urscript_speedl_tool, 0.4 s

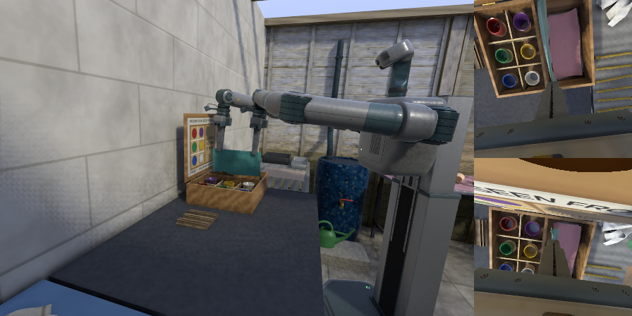R -80 186 1191, -6 100 1, 30 1 95, 2. L 94 186 1137, -6 100 1, 30 0 95, 2. Base. Camera 409, 1 19 98, 100 -4 0

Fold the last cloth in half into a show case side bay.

speedl(in_tool([0.002, -0.014, 0.065, 0.00, 0.00, 0.00]), a=5) # right
rq_move(254) # right
speedl(in_tool([0.005, -0.014, 0.065, 0.00, 0.01, 0.00]), a=5) # left
rq_move(255) # left
set_base([0.000, 0.000, 0.000])
